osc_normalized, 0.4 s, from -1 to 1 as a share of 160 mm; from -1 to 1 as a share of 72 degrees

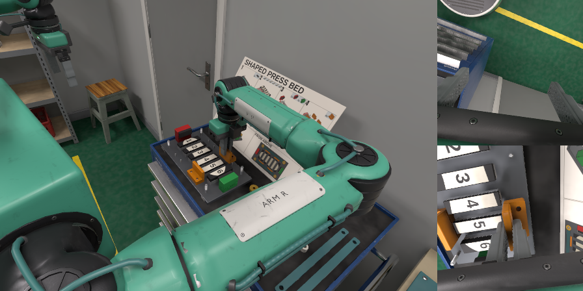R 574 -14 75, -1 -1 -100, 98 -19 -1, 8. L 298 381 275, 0 0 -100, 0 100 0, 110. Base. Camera 109 -388 593, 58 50 -64, 69 -73 5

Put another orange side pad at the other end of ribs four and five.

[-0.002, -0.002, -0.027, 0.000, 0.000, 0.000, 0.99, -0.001, -0.003, 0.001, 0.000, 0.000, 0.000, -1.00, 0.000, 0.000, 0.000]
